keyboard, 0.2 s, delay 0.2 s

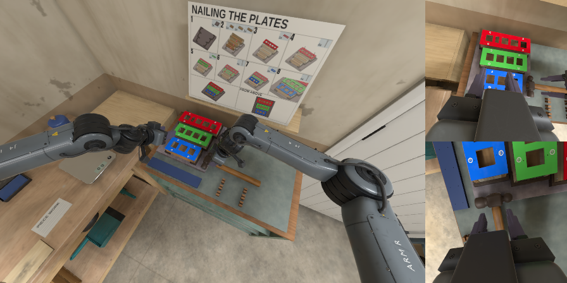R 9 625 293, -29 95 13, 41 0 91, 45. L -193 507 367, 29 71 64, 91 0 -42, 44. Base. Head 8 58. Camera 729, 0 85 53, 100 0 0

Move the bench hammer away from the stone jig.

R> f18
